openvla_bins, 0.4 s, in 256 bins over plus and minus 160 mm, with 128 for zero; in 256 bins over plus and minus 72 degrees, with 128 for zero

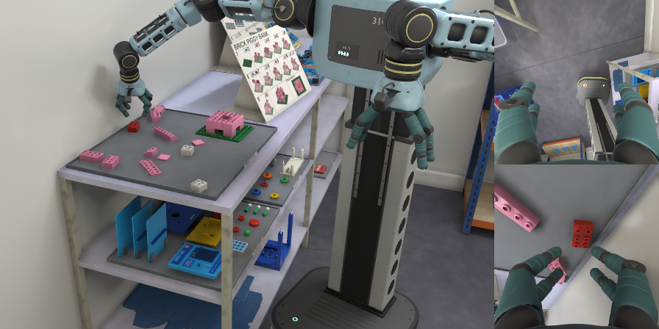R -373 -184 1783, -2 68 74, -100 0 -3, 41, tips 19 -29 131, 19 28 131, -19 29 131, -19 -29 131. L 256 -29 950, -2 89 45, -81 -28 51, 112, tips 19 66 131, 19 -66 131, -19 -66 131, -19 66 131. Base. Camera 728, 2 -89 -45

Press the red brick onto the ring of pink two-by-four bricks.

126 133 131 128 132 130 93 128 128 128 128 128 128 128 128 128 128 128 128 128 128 128 128 128 128 255 128 128 128 128 128 128 128 128 128 128 128 128 128 128 128
